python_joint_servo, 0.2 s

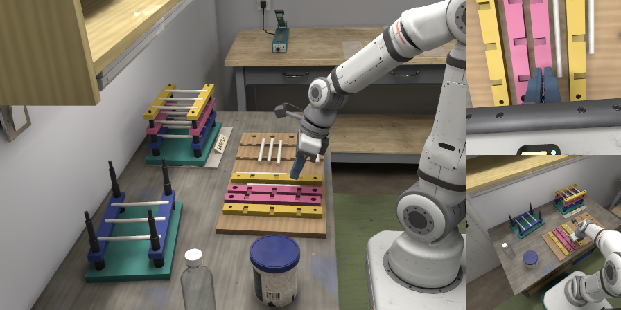R joints 38 -10 142 21 35 -54, 345 -166 80, 33 0 -94, 0 -100 0, 3. Torso joints 276. Base. Camera 307 855 706, 16 -86 -49, -99 -15 -6
arm.servo_j([0.665, -0.174, 2.472, 0.364, 0.608, -0.941])
arm.gripper.move(0.003)
torso.move(0.276)
base.move(0.000, 0.000, 0.000)

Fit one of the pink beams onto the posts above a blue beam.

arm.servo_j([0.660, -0.171, 2.472, 0.361, 0.604, -0.935])
arm.gripper.move(0.006)
